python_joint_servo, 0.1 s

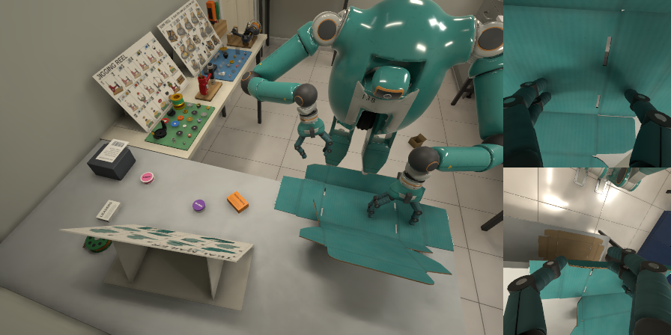R joints 29 54 -24 134 67 -95 -47, 322 -184 868, 7 27 -96, -33 92 24, 60, tips 0 -39 145, 12 38 146, -12 37 146. L joints 49 31 -45 101 41 -97 -29, 467 103 799, 22 -1 -98, -3 100 -2, 112, tips 0 65 145, 12 -65 146, -12 -63 147. Torso joints 480. Base. Camera 1007 -167 1580, -60 -23 -77, -32 95 -4
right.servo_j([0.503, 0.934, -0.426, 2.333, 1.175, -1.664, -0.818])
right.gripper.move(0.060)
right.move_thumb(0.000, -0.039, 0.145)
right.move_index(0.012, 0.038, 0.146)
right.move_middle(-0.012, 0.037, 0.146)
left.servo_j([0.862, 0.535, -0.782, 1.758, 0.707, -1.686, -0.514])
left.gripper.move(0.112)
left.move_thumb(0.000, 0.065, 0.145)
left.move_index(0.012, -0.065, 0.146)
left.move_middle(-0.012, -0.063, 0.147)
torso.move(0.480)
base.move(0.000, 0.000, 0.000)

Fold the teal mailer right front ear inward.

right.servo_j([0.308, 0.961, -0.307, 2.324, 1.164, -1.549, -0.741])
right.move_index(0.012, 0.037, 0.146)
right.move_middle(-0.012, 0.038, 0.146)
left.servo_j([0.854, 0.535, -0.798, 1.748, 0.691, -1.674, -0.519])
left.gripper.move(0.097)
left.move_thumb(0.000, 0.058, 0.147)
left.move_index(0.012, -0.046, 0.149)
left.move_middle(-0.012, -0.062, 0.147)
